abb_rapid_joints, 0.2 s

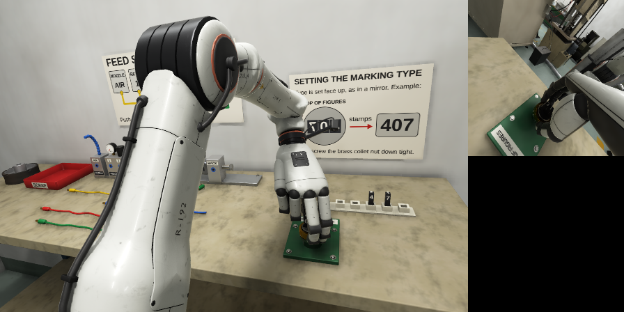R joints 15 29 85 -59 125 113, 511 -206 935, 0 -1 -100, -99 -17 0, 51, tips 20 30 176, 34 102 178, 9 103 178, -15 61 79, -31 60 72. Torso joints 445. Base. Camera -80 -171 1331, 92 20 -33, 18 -98 -11
MoveAbsJ [15.5,29.2,84.5,-59.3,124.5,113.3], vmax, fine, tool0;
g_MoveTo 50.6;
Set_thumb [19.7,30.5,176.2];
Set_index [33.6,102.0,177.9];
Set_middle [9.1,102.7,177.5];
Set_ring [-14.7,60.9,79.4];
Set_little [-31.3,59.7,71.8];
Set_torso [444.8];
Set_base [0.0,0.0,0.0];

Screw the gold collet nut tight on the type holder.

MoveAbsJ [21.1,33.3,78.2,-52.6,133.9,125.2], vmax, fine, tool0;
g_MoveTo 35.8;
Set_thumb [22.9,50.5,172.3];
Set_index [32.9,96.4,176.8];
Set_middle [8.2,96.7,175.5];
Set_ring [-15.1,61.4,79.1];
Set_little [-30.7,59.6,71.7];
Set_base [-0.1,0.1,0.0];
